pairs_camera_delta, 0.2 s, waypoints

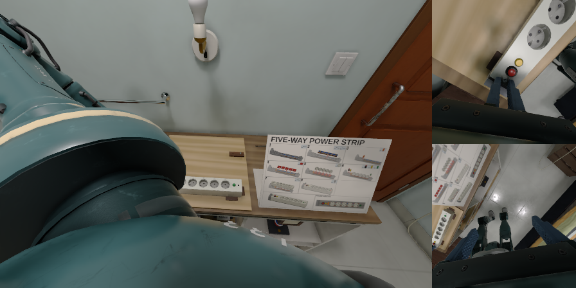R 381 114 118, 0 71 70, 68 52 -52, 110. L -245 147 601, 0 71 70, 32 66 -68, 15. Base. Head 47 45. Camera 601, 0 -71 -70

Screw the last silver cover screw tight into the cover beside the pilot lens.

R: position x=+0 y=+0 z=+0 | L: position x=+2 y=-9 z=-7 rotation rx=-0.1 ry=+0.0 rz=-0.1 grip=+8 | base forward=+0 left=+0 turn_left=+0.0
